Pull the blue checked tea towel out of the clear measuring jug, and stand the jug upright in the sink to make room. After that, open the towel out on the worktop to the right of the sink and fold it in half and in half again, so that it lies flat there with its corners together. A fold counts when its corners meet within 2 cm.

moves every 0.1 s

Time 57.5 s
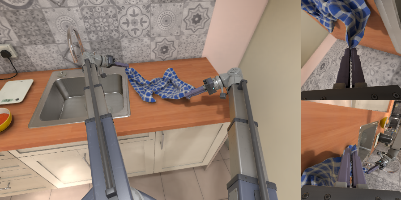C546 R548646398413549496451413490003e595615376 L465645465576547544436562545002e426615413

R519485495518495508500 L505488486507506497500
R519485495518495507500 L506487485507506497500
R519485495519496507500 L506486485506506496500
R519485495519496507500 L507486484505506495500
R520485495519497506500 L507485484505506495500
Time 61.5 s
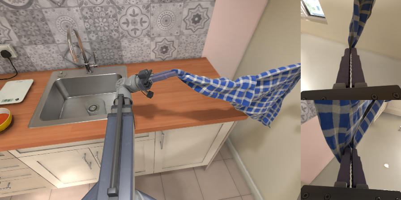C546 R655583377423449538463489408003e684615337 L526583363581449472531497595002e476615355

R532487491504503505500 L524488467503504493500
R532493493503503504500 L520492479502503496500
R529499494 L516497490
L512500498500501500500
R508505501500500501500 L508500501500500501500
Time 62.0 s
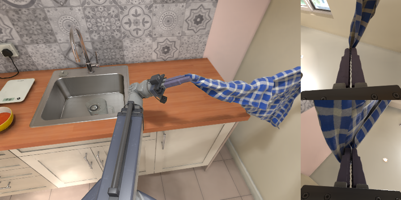C546 R663578374425444537462491408003e692614336 L535580353576443467534492594002e489614348

hold
hold
hold
R509506502 L503501504
R506505502500500501500
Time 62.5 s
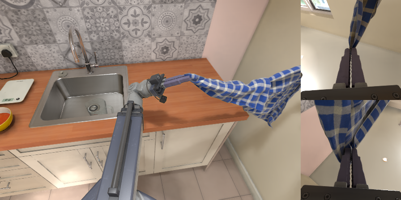C546 R661578375425444536463491408003e690615338 L534579354576443468534492594002e487615350

R505505503 L504501503
hold
R506505503
R507505502 L507501502
hold
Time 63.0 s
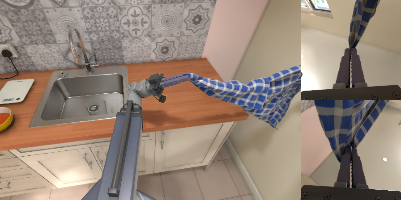C546 R660578375425444536463491408003e689615338 L534579354576444468534492594002e486615350

hold
R508504503
L505501502
hold
hold
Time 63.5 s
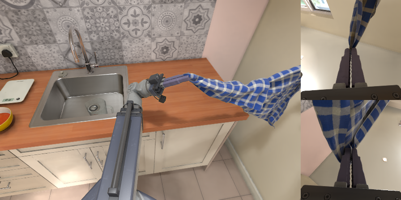C546 R660578375425444536463491408003e689615338 L534579354576444468534492594002e486615350

hold
hold
hold
hold
hold
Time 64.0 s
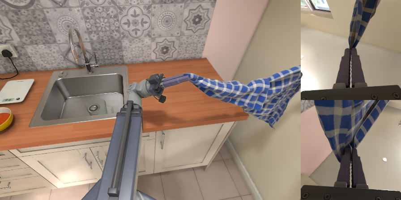C546 R660578375425444536463491408003e689615338 L534579354576444468534492594002e486615350

hold
hold
hold
hold
hold
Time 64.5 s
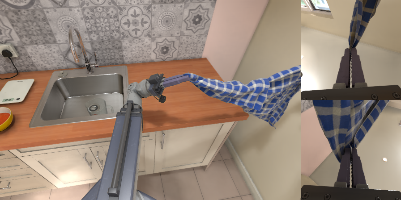C546 R660578375425444536463491408003e689615338 L534579354576444468534492594002e486615350

hold
hold
hold
hold
hold
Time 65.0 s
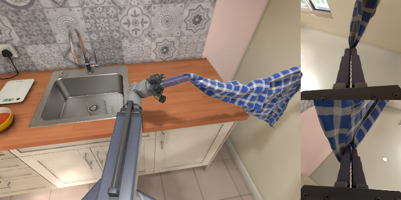C546 R660578375425444536463491408003e689615338 L534579354576444468534492594002e486615350

hold
hold
hold
R499506502499500499500
R490509500498500498500
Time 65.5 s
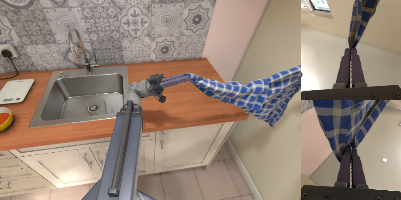C546 R658580375425445536463490408003e687615337 L533580354576444468534492594002e485615349

R480511498498500496500
R472510495498501495500 L500498500499501500500
R475508493500505493500 L498496499494505502500
R486508494502508493500 L499496499489510504500
R494509494502510492500 L502496499486512505500
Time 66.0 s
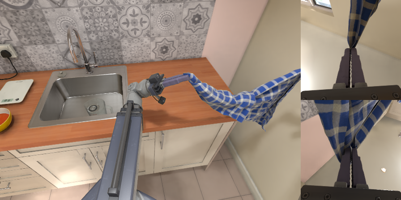C546 R647585372423453542455494411003e677615331 L533579354575443467542504591002e484615349

R495510494502509492500 L503496499485513505500
R494511493501508492500 L503497499485513505500
R493512493500507492500 L504497500485513506500
R493513492499506492500 L505497500485513506500
R493515492498505492500 L506496499485513506500
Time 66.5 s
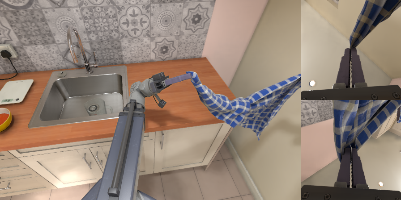C546 R644592369423463552444502417003e673615321 L535578354573441466559531574002e487615350

R493516492497504492500 L507496499485513506500
R493518491496502492500 L508496499485512506500
R494519490495501492500 L509496499485512506500
R494520489494501492500 L509496498485512506500
R494520489494501492500 L509497499485512506500
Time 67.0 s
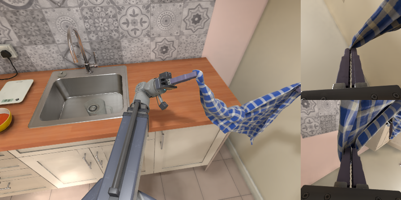C546 R641600364421477556441503419003e671615314 L539577353572439466568552551002e491615350

R494521489493500492500 L509497499485512506500
R495522489492499492500 L510496499485512506500
R495522489492499493500 L511496499485512505500
R496522489492500493500 L511496499485512505500
R496524488492500493500 L510497499484513506500
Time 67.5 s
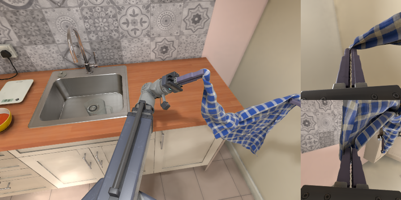C546 R639612359419495558442500419003e669615308 L545576353571437467570568520002e496615349

R496524488491499492500 L511496499484513506500
R495524488491499492500 L511496499485512506500
R495525488490499492500 L513496499485512505500
R495525487490499493500 L513497500485512505500
R495526487489499493500 L514497500484512505500
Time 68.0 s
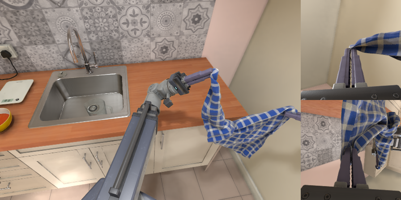C546 R636625352418517555443493418003e667614304 L552574353570435469562576481002e501614348

R495526487489500492500 L515497500484511506500
R494526486489500492500 L516496499484511506500
R493526486488500492500 L517497500484511505500
R493527486487500493500 L519497501484511505500
R493527486487501493500 L520497501483511504500
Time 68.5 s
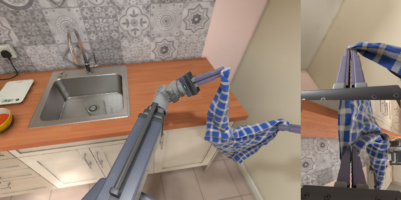C546 R633639345422539550441484421003e662615300 L561573353570434474548571449002e507615346

R492526485487501493500 L521497501483511504500
R491525485487501493500 L521497501483511504500
R491525485486502493500 L522498501483511504500
R491524486486502493500 L523498501483511504500
R490523485486502493500 L524498502483511503500
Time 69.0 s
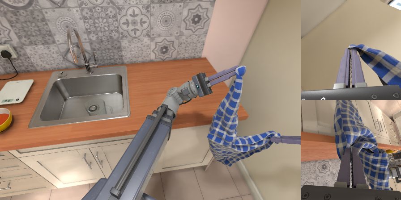C546 R629651339429557541437474427003e653615298 L571572354571432480533556424002e516615344

R490522485486503493500 L524498503484511503500
R490521485486503493500 L525498502484511503500
R490520486486503492500 L525497502483511503500
R489519486486504492500 L525497502483511503500
R489518485486504492500 L525498502483511503500
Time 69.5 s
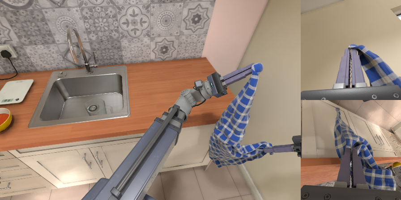C546 R624662330441576527428465440003e643615297 L585571355570430487511529405002e526615343

R489516486486504492500 L525498502484512502500
R490515486486505492500 L525497503484512502500
R489514486486505491500 L525498503483512502500
R489513485487505491500 L525498502484511502500
R491510488490504492500 L520498501487509501500
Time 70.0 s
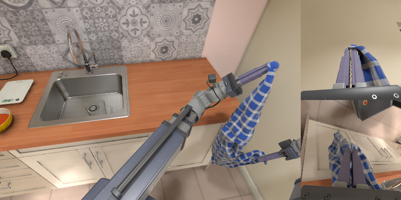C546 R619669324453587513419464453003e630615298 L597571356570429492492504400002e537615342

R494507491492503494500 L515498501490507500500
R497503496 L507499501494504500500
R499501498498501499500
hold
hold
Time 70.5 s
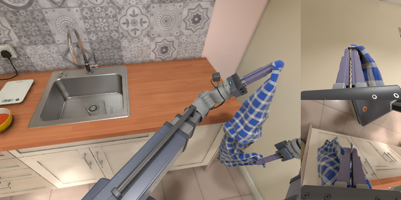C546 R617671321459591508416465458003e625615299 L601571357570429494486495401002e541615342

hold
hold
hold
hold
hold
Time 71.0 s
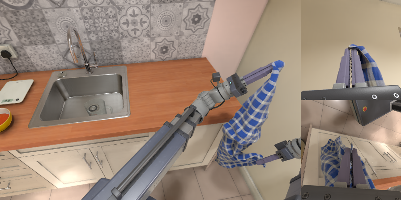C546 R617671321459591508416465458003e626615299 L601571357570429494486495401002e541615342

hold
hold
hold
hold
hold
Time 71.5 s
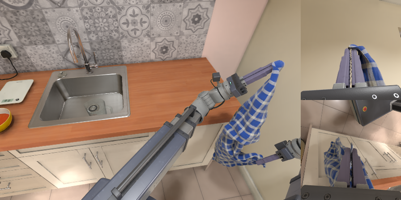C546 R617671321459591508416465458003e626615299 L601571357570429494486495401002e541615342

hold
hold
hold
hold
hold
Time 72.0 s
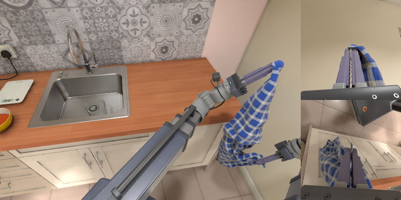C546 R617671321459591508416465458003e626615299 L601571357570429494486495401002e541615342

hold
hold
hold
hold
hold
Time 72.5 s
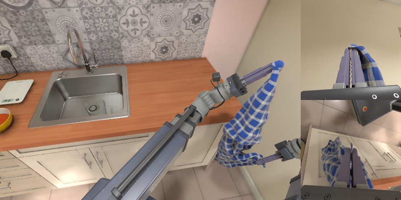C546 R617671321459591508416465458003e626615299 L601571357570429494486495401002e541615342

hold
hold
hold
hold
hold
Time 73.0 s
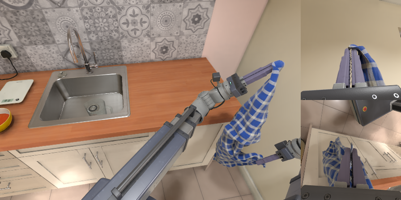C546 R617671321459591508416465458003e626615299 L601571357570429494486495401002e541615342

hold
hold
hold
hold
hold
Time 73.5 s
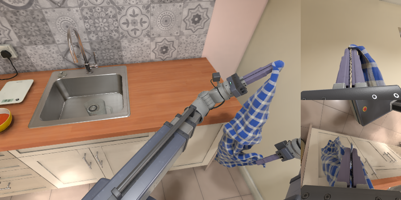C546 R617671321459591508416465458003e626615299 L601571357570429494486495401002e541615342

hold
hold
hold
hold
hold
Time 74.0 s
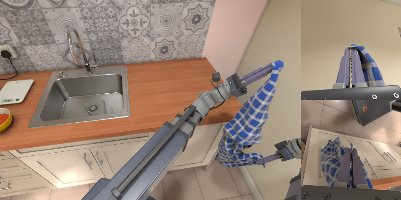C546 R617671321459591508416465458003e626615299 L601571357570429494486495401002e541615342

hold
hold
hold
hold
hold
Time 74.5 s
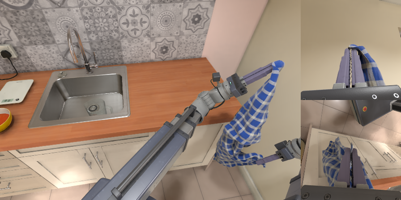C546 R617671321459591508416465458003e626615299 L601571357570429494486495401002e541615342

hold
R500499502501500500500 L495507502501500505500
R500498503501500501500 L490516504501499510500
R501497504502500502500 L485525507502498515500
R501497505502501502500 L482531509503498518500
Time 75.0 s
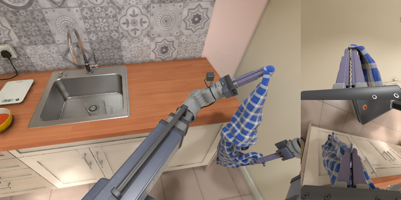C546 R618671323457590510417465458003e626615299 L597578359580441494489495401002e534615342

R501497505502501502500 L480537510503498520500
R501497506502500502500 L480539511503497521500
R501496507502500503500 L480540512502497521500
R501495508501501504500 L479541513502498520500
R500495509501501504500 L477543516503498521500
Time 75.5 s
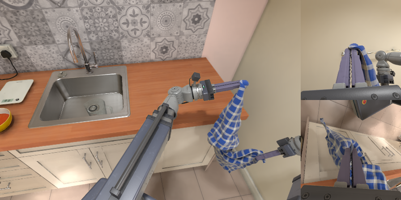C546 R618670326453588513418462458003e629615300 L587596364595470495494496400002e517615345

R499494510501501505500 L476544519503497521500
R498493512500501506500 L474545522503497521500
R498492515500501507500 L472544525503498521500
R496491517500501507500 L470544530503498520500
R495490519500501508500 L469544533503497520500
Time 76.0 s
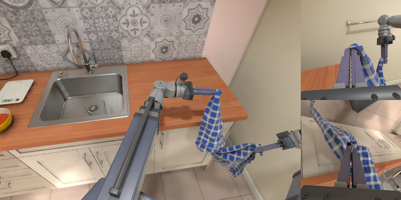C546 R617666333445582514421454459003e634615306 L574618376600505498498501400002e504615353

R495488520500501509500 L467543535503497520500
R495487521500502509500 L467540537503498519500
R494488522500502509500 L467537539502498518500
R492488523499501509500 L467534541503497517500
R491489523498501508500 L467530543503497515500
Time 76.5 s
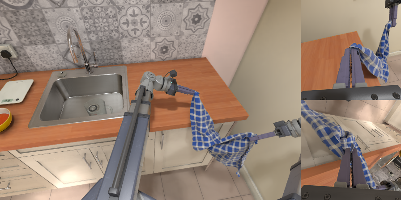C546 R614660345433573514429441461003e639614316 L555639398592539505502506400002e495614368

R491490524498501507500 L466527545503498514500
R490491525498501505500 L466523547503498513500
R489493526498501504500 L467519548503497511500
R489494525497501503500 L469516549503497510500
R489495525497501503500 L469513550503497509500
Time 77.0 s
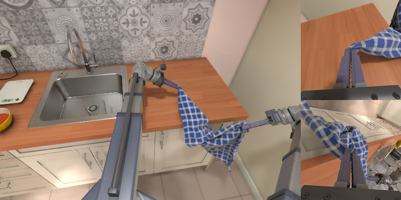C546 R609657358427568512433434465003e638615329 L538650422582556510504512401002e486615388

R488497526497501502500 L469511551503498507500
R487498526496501501500 L469508552504498506500
R486500526496501501500 L470507552504498505500
R486501526496501500500 L470507551504497506500
R485502527496501499500 L470507551504497506500
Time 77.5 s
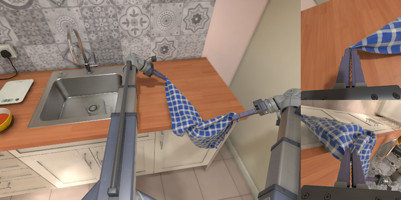C546 R602657370427567509433431471003e634615344 L524654446576563516506517402002e477615411

R483503527495500497500 L470506551504497506500
R481506528495500496500 L470506552504497506500
R478508529494501494500 L469506552504497506500
R475511530494501492500 L468506551504497506500
R472513530494501490500 L469505551504497506500
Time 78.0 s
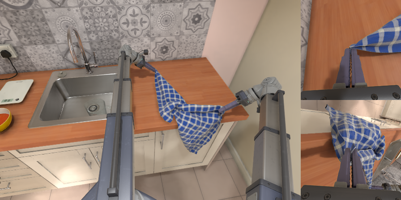C546 R590662386434575501426436478003e622615361 L507658475568569524509525404002e467615433

R470515531493502489500 L468506551504497507500
R470515531493502488500 L469506550504498507500
R474512526495502489500 L474504541503498506500
R481509518497501491500 L481502529502498504500
R490504509 L490499515
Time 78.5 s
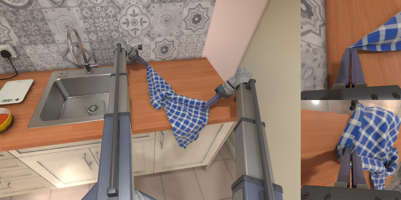C546 R578668399449586495415449486003e603615377 L494661496560574530509530405002e459615451

L497498504
hold
hold
hold
hold
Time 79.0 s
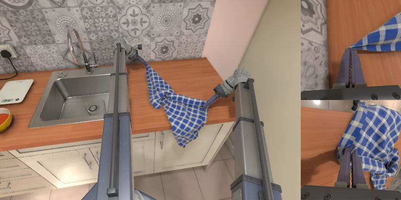C546 R577669400449586495415449486003e602615378 L493661497560574530509531405002e459615453

R500499499
hold
hold
L500498499
hold
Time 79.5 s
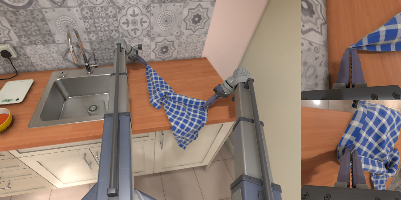C546 R577669400449586495415449486003e601615379 L493661497560574530509530405002e459615453

hold
hold
hold
hold
hold
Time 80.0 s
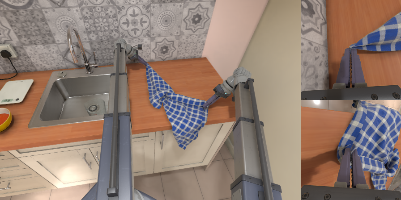C546 R577669400449586495415449486003e601615379 L493661497560574530509530405002e459615453

hold
hold
hold
hold
R507495511503501503500 L501500499500500502500
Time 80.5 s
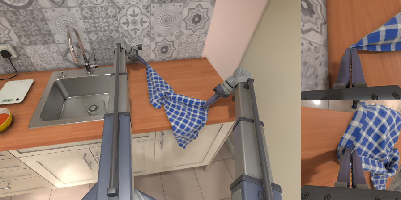C546 R577668400449586496415449486003e601615379 L493661497560574530509530405002e459615453

R514492525507502506500 L501503500499500503500
R522491541512504506500 L501506500498500505500
R527491550515505505500 L500508500498500507500
R529494554515505501500 L500508500498500507500
R529498555515505497500 L500507501497500507500
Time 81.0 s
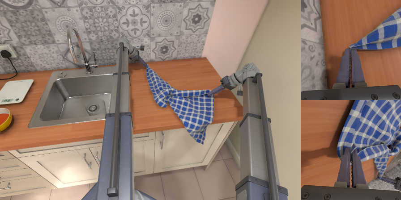C546 R589665423443581517418447480003e614615388 L493666497552581527506528404002e462615455

R528501555514505493500 L500507501497500507500
R527502553513505491500 L500506500498500507500
R522502544510504491500 L500504499498499506500
R516501530507503493500 L500502499498499504534
R509499515504502496500 L500500499499500502500
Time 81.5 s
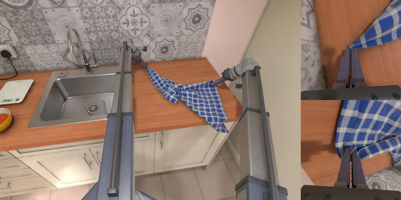C546 R599667445455583533411461477003e618615400 L493669498545586524505524403002e467615457

R504499504502501498500
L501498499
hold
hold
hold
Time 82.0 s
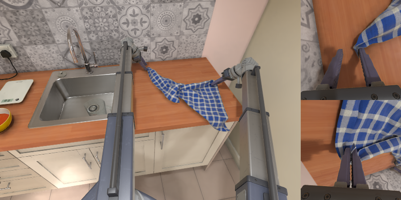C546 R600667446457583535410463478003e618615400 L493669498544587523504524403036e467615458

hold
R500498499
hold
hold
hold
